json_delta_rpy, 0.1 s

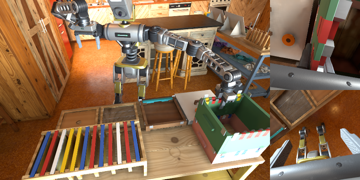R 388 -110 489, 0 0 -100, 0 -100 0, 110. L 392 676 182, 0 1 -100, 92 39 0, 17. Base. Camera 1137 387 821, -75 -23 -62, -26 96 -4

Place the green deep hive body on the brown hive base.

{"left": {"position": {"x": 0.4, "y": 0.4, "z": 2.5}, "rotation": {"roll": 0.4, "pitch": -0.8, "yaw": 0.0}, "grip": 0.00}}
